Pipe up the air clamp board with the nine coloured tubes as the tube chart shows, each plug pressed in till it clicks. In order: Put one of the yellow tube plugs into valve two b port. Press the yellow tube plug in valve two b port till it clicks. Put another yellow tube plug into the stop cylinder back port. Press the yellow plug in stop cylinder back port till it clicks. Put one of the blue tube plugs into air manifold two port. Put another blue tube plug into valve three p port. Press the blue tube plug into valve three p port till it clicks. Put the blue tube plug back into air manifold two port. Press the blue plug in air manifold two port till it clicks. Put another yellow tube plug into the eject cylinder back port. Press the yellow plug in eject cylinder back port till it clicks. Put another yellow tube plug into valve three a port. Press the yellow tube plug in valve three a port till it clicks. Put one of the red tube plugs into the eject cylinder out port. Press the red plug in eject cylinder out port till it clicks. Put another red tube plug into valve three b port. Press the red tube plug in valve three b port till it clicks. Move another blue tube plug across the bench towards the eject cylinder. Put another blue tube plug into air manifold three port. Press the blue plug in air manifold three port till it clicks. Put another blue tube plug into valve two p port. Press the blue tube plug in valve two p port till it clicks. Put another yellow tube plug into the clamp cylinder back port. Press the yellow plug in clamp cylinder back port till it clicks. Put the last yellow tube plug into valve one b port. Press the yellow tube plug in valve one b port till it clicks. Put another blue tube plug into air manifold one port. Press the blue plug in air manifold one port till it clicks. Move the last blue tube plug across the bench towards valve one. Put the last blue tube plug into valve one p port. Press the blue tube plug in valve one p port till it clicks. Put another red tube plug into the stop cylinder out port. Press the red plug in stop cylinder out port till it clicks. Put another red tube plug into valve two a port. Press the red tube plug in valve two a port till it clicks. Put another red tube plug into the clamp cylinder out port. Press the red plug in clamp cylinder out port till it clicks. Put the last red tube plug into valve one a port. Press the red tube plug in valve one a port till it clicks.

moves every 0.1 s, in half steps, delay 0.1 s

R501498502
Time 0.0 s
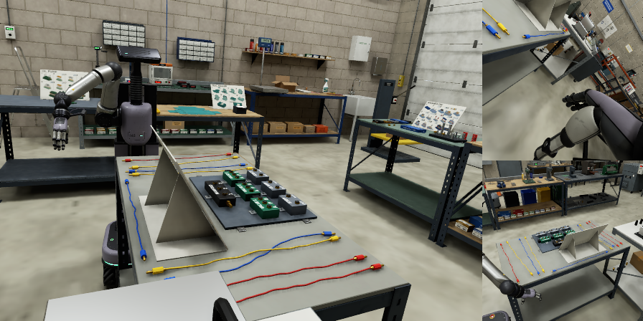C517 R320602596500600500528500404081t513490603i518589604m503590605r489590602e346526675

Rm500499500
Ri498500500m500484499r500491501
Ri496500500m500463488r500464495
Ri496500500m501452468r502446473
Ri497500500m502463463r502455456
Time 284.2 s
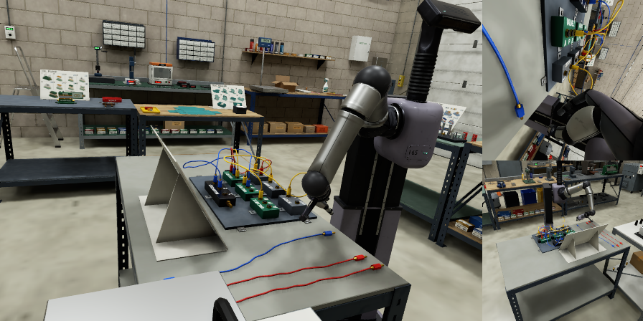C517 R577605485570567524468499595012t513522604i513557605m506537562r492534555e586508469

hold
hold
hold
R501502502
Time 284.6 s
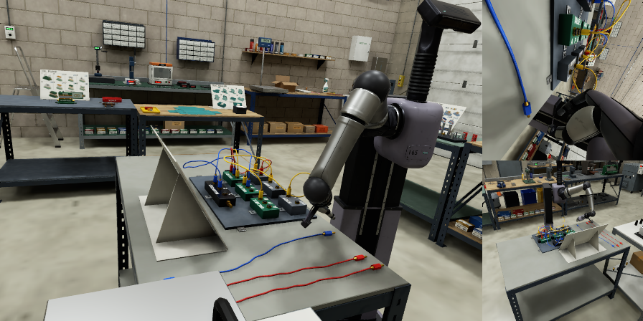C517 R578608484570567524468500595012t513522604i513557605m506537562r492534555e586510468

R504520503
R504542503498498501500
R504562503
R503570501
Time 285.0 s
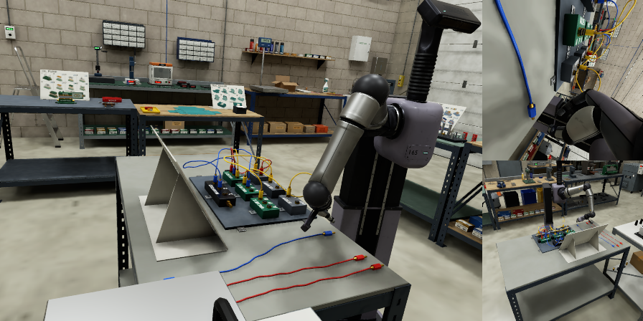C517 R578612484570567524468500595012t513522604i513557605m506537562r492534555e585513467

R503564501
R501550502
R502530504
R501516502
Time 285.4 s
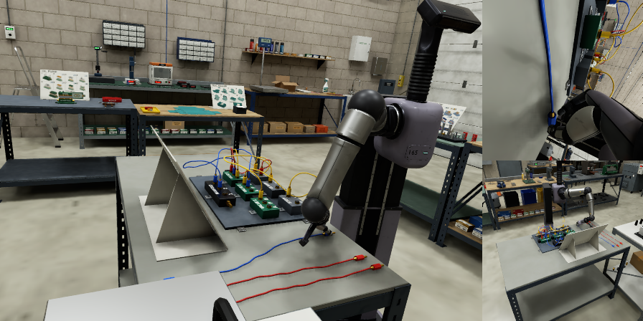C517 R578622484570567524467500595012t513522604i513557605m506537562r492534555e584522465

hold
R503502501
R503500501
hold
hold
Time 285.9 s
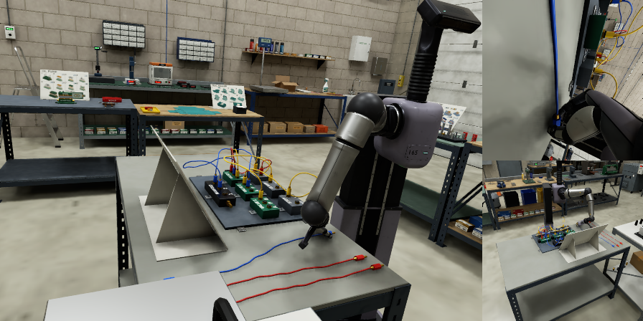C517 R578624484570567524467500595012t513522604i513557605m506537562r492534555e583524464

Rt500505500i500496500
hold
hold
Rt500504500i500496500
Rt500504500i500496500
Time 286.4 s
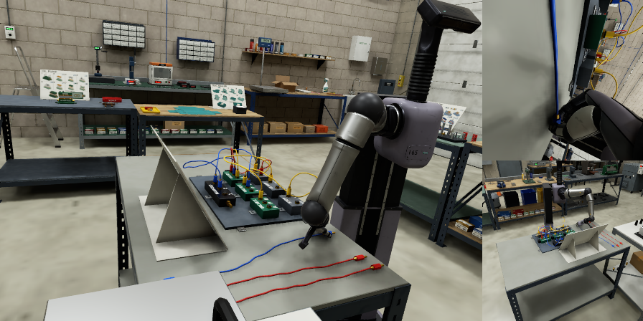C517 R578624484570567524467500595006t513527604i513553605m506537562r492534555e583524464

Rt500504500
Rt500502499i500498499
Rt501506498i501494498m500500499r500500499
R501486502t501510496i502489496m500500497r500500497
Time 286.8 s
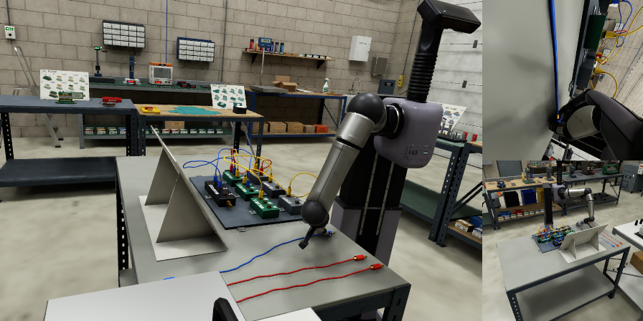C517 R578624484570567524467500595004t512528605i513552605m506537562r492534555e583524464

R501462502t501513495i502487495
R501430502m500500497e508440514
R503396501t501513496m500500497r500500498e513414525
R505370502502500499500r500500498
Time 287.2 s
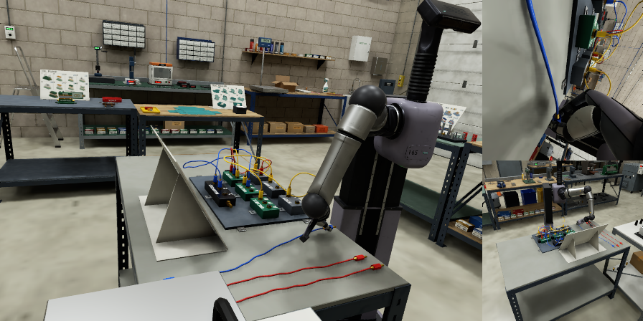C517 R578617484570567524467500595002t512529604i513550605m506537559r492534552e584519465

R509352500501500497500t502513496i502488496m500500497r500500498
R522344495
R542344489501498497500m500500498r500500498e562390557
R561350483502498499500m500500498e573398561
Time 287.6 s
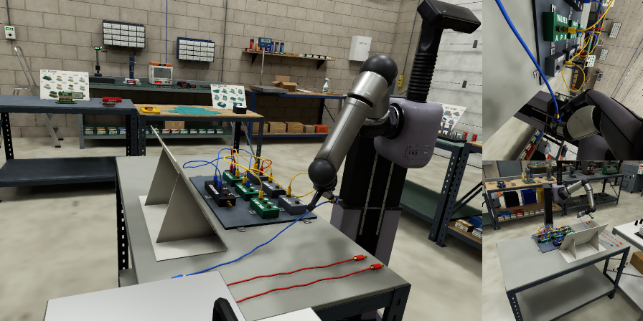C517 R580592483570567524467501595002t513529604i513551605m506537556r492534550e590501472

R581358477501498502500e584410564
R594366473m500500498r500501498e592422567
R605372471498498505500e597434568
R609376471498500508500e599444572
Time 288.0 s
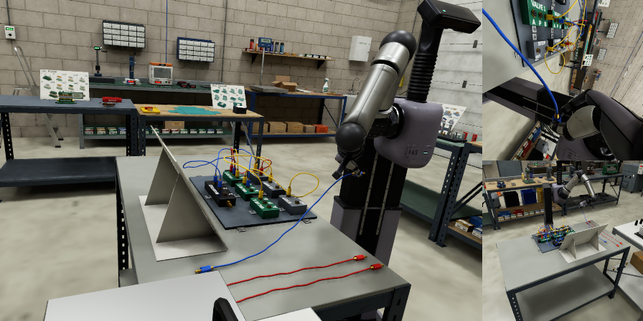C517 R593569479569568525466500594002t513529604i513551605m506537554r492534548e604484483

R609378471497500511500e601456575
R582388484495500516500m500501499r500501499e585468575
R532404505492498520500
R471438531493498524500
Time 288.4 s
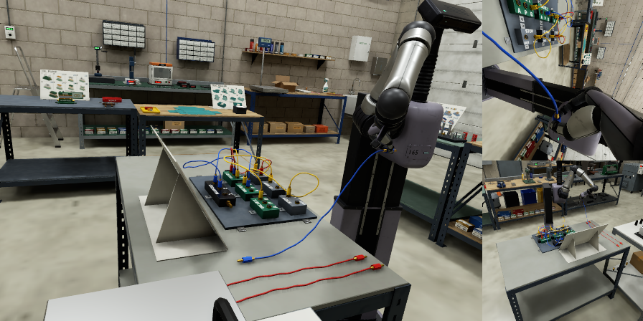C517 R609549475563574523466500594002t513529604i513551605m506538553r492535547e621476495

R415484550490498528500
R383522560489498531500e494492514
R368544563488498533500e494500497
R367550564486498537500e505508479
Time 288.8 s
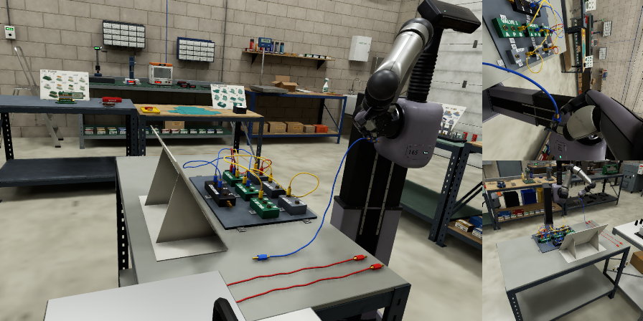C517 R595547483550584518465500594003t513529604i513551605m506538552r492536547e624473504

R367552566486498542500e504510473
R366552567484498547500
R366552567483498550500e494514463
R364552568483496552500e485518458
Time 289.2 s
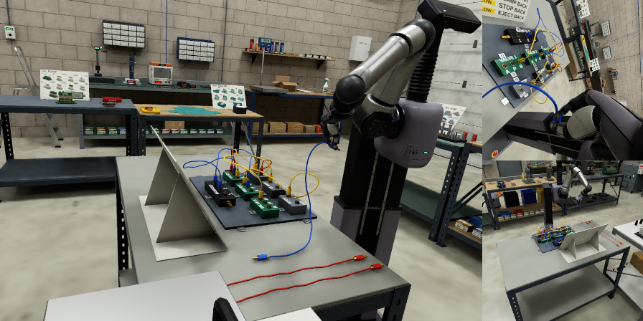C517 R571556494529595510465501594003t513529604i513551605m506538552r492536547e623474500

R366552567482496555500
R366552567480496556500
R367554569478498557500
R367554569478498557500
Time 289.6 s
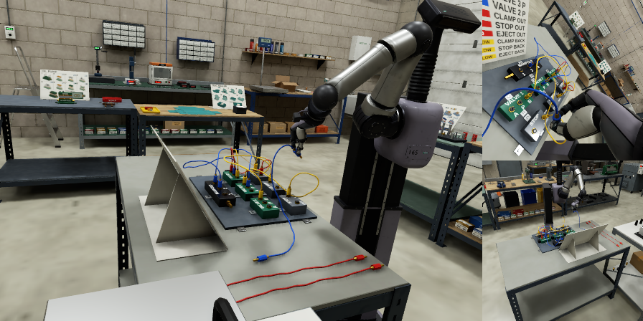C517 R547565504500600499464501593003t513529604i513551605m506538552r492536547e618476494

R367554569479498559500
R367556566481498558500
R367556566480500556500
R369564565481500553500
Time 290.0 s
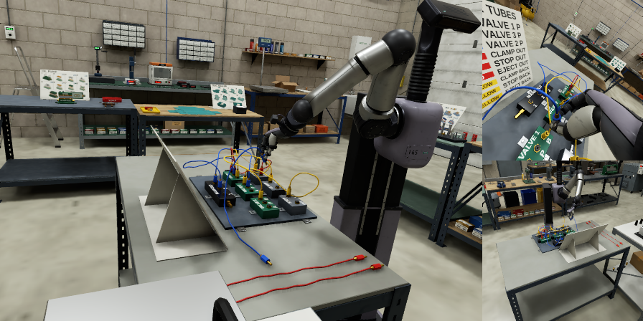C517 R524575515469594487463501593003t513529604i513551605m506538552r492536547e604483484

R374574565480498552500
R392582557483498545500e370640465
R421586544487498536500e398636475
R451578531493500524500e430616483
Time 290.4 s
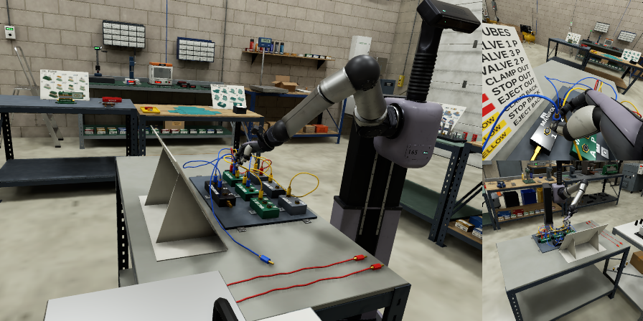C517 R502587524445580477462501593003t513529604i513551605m506538552r492536547e581501476

R475564520495500516500e454590490
R488544511
R497526506
R499512503
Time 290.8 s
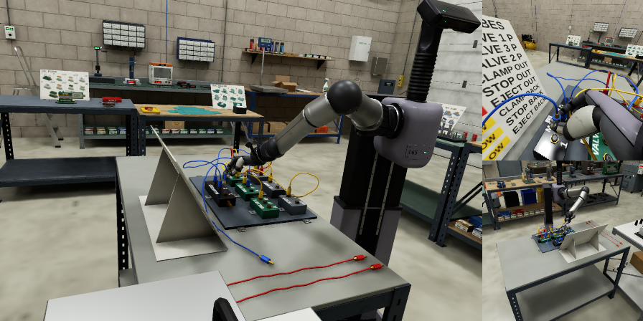C517 R497598527438574475462500592003t513529604i513551605m506538552r492536547e572518474

hold
hold
R502500499
hold
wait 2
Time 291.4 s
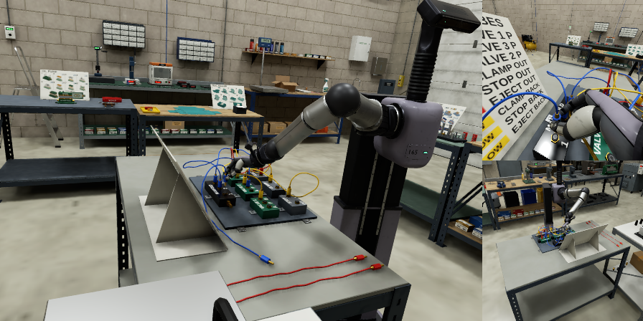C517 R497599527438574475462500592003t513529604i513551605m506538552r492536547e571520474

R503506501499500503500
R504514500499500507500
R504524500
R502528499498500505500
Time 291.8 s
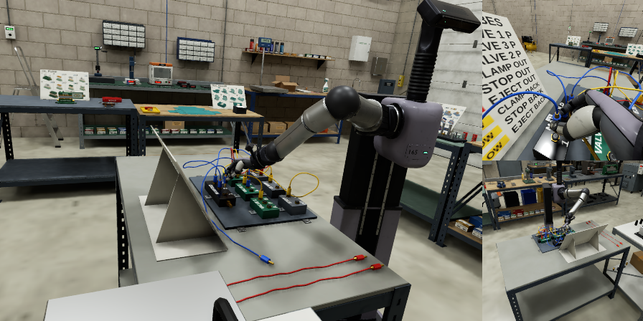C517 R497601527437573474462499592003t513529604i513551605m506538552r492536547e571522473

R503526501
R503522501
R503518501
R503514501
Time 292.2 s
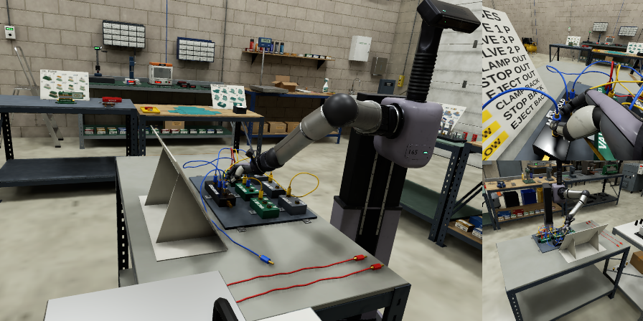C517 R497605527435572474462499593003t513529604i513551605m506538552r492536547e570527473

R502510499503500496500
R500504500504500491500
R499502498511500474500
R496498497516502458500
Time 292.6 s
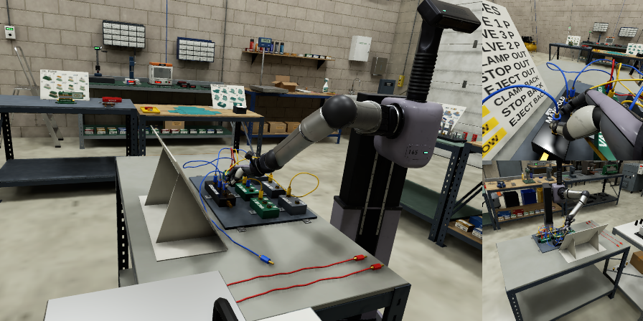C517 R497607527438574475462499593003t513529604i513551605m506538552r492536547e569528473

R494498497521502446500
R494498497524500442500
R495498498525500441500
R495498498525500444500
